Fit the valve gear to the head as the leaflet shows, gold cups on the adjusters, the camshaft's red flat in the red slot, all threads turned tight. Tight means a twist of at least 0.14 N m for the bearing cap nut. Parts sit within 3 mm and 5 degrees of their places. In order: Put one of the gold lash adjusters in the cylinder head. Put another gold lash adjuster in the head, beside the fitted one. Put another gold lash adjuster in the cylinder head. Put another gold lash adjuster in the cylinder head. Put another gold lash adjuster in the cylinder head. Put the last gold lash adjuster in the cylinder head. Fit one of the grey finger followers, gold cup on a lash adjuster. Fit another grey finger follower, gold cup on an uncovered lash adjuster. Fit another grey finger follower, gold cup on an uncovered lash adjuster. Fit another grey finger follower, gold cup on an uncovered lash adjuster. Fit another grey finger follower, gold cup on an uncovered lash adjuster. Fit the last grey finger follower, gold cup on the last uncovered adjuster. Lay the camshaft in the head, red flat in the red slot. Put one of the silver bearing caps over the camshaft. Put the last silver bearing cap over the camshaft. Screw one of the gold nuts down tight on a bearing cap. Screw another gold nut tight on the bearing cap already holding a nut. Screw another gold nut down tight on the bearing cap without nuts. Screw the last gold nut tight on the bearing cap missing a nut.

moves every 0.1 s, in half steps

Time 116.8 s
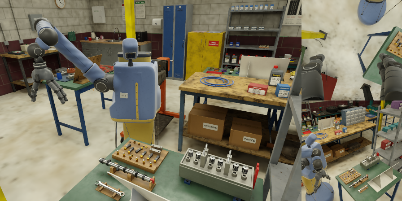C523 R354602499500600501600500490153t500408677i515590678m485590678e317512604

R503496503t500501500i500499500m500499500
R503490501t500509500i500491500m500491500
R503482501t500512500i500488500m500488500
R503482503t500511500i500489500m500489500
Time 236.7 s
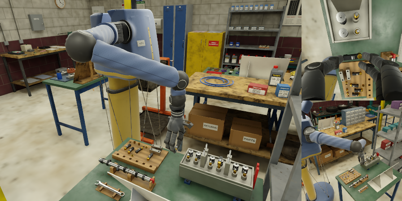C523 R531653459500600501439501421047t500465677i515538678m485531677e432523445

R589458454e570484499
R585462456498502501500e572484500
R575464461
R559476471
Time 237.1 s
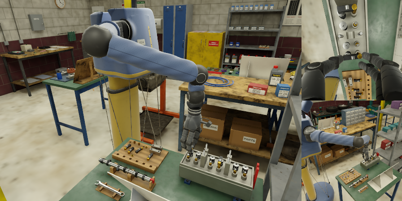C523 R548646450500600501438500422047t500465677i515538678m485531677e447518446

R536500483
R521518493
R508526498
R503524501
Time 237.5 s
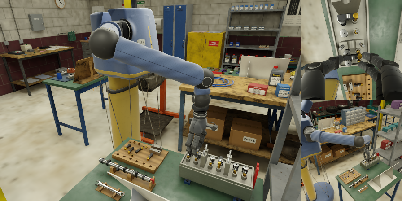C523 R553650448500600501438500422047t500465677i515538678m485531677e454520447

R499512503
hold
R500496504
hold
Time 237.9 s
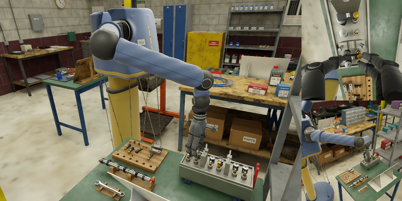C523 R553651448500600500438500421047t500465677i515538678m485531677e454521447

hold
hold
R501502502500502500500
R501508502
R501510502
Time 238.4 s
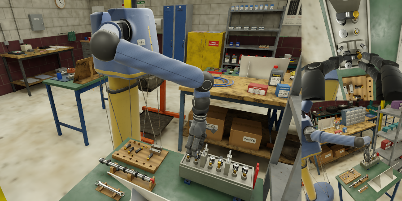C523 R553653448500600500437500422047t500465677i515538678m485531677e454522447

R499508503
R499502503
hold
hold
R499498503t500505499i500492499
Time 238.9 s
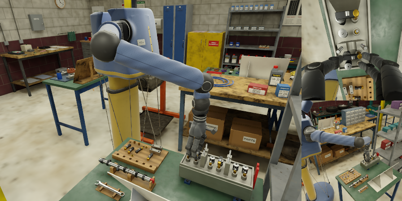C523 R553654448500600500437500422047t500465677i515538678m485531677e454523447

Rt500502500i500497500
Rt500499500i500501500m500501500
Rt500498500i500502500m500502500
Rt500497500i500503500m500504500
